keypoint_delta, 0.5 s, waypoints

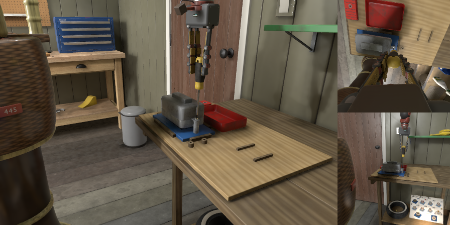R 95 130 756, 0 100 1, 62 1 -79, 31. Base. Camera 377, 0 34 94, 100 0 0

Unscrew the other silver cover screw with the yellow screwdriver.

R497502503491500448509499550 B500500500
